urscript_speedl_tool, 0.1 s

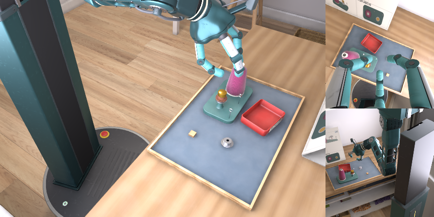R 156 399 522, 50 85 -18, -61 19 -77, 42, tips 0 -29 153, 25 15 153, -25 15 153. Base. Camera 1368, 0 72 70, 100 1 0

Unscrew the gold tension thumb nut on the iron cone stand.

speedl(in_tool([-0.069, -0.037, 0.060, -0.08, -0.55, -0.44]), a=5)
rq_move(182)
set_thumb([0.000, 0.000, 0.000])
set_index([0.000, 0.000, 0.000])
set_middle([0.000, 0.000, 0.000])
set_base([0.000, 0.000, 0.00])
